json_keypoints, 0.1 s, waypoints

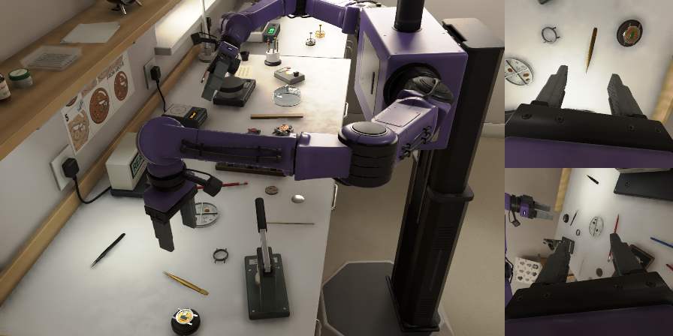R 532 -15 1117, 30 81 -50, 40 -58 -71, 62. L 568 447 1046, 0 0 -100, 49 87 0, 62. Base. Camera 394 1117 1674, 3 -81 -58, -100 -1 -4
{"right": {"points": [496.8, -112.8, 1176.8, 516.0, 8.5, 1145.5, 548.5, -39.0, 1087.7]}, "left": {"points": [568.0, 447.4, 1165.8, 588.0, 482.8, 1045.7, 547.7, 411.8, 1045.8]}, "base": [0.0, 0.0, 0.000]}

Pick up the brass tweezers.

{"right": {"points": [497.2, -112.2, 1176.8, 516.6, 8.8, 1145.0, 548.4, -38.1, 1087.9]}, "left": {"points": [566.7, 449.0, 1136.8, 587.4, 483.3, 1016.8, 546.4, 414.2, 1016.9]}, "base": [0.0, 0.0, 0.001]}
